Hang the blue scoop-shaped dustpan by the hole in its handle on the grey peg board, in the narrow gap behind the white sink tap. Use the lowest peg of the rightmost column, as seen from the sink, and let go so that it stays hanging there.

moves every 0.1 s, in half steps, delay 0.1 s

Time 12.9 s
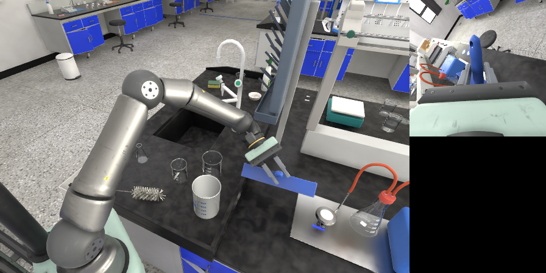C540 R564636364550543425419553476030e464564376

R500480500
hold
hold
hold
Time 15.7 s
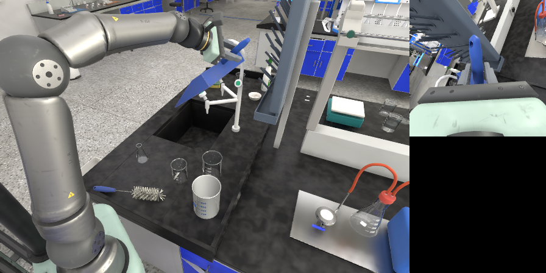C540 R531563436580545539510554417030e435533336

R522482592501482499500
R532488596
R541498598
R547504591
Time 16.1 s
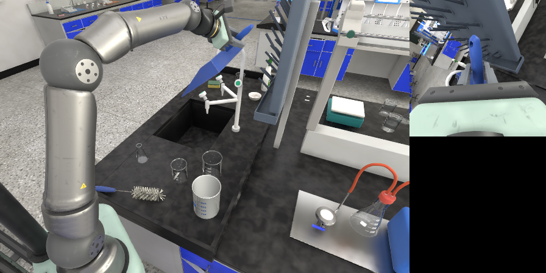C540 R537559457576544548520554418030e442539350

R548512575
R544516561
R538514547
R530512535
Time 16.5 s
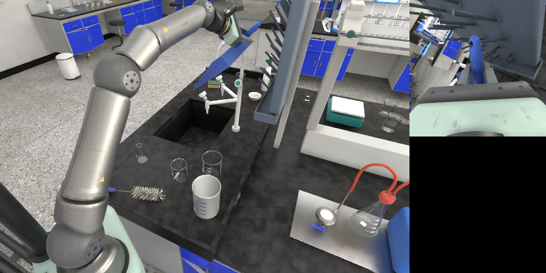C540 R547562473576544547520554418030e454553369

R522510523
R515506513501500501500
hold
R500500500
